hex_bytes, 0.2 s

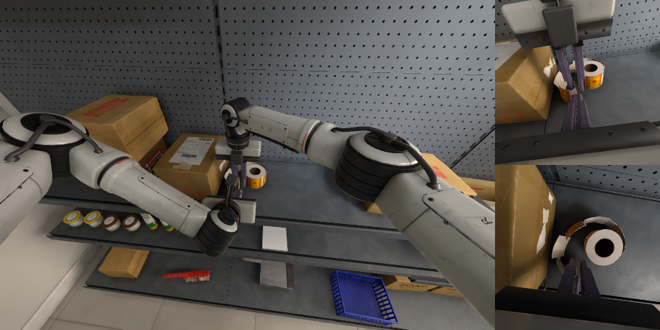R -26 431 397, 0 100 0, 99 0 -11, 14. L -32 435 355, 9 57 82, 99 0 -11, 0. Base. Head 5 41. Camera 1370, 0 66 75, 100 0 0

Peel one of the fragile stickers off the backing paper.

800800800800800800DFF800800800800800800FF7800800800800800
